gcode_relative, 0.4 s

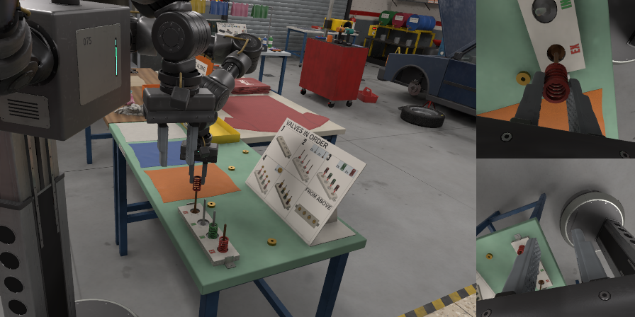R 419 -291 412, 0 0 -100, -87 -50 0, 36. L 358 155 134, 0 0 -100, -99 -16 0, 25. Base. Camera 593 -883 697, -10 91 -41, 98 16 11

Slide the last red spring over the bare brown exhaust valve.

T2 G91 G1 X-0.2 Y0.0 Z-10.1 A0.0 B0.0 C0.0 S0.0
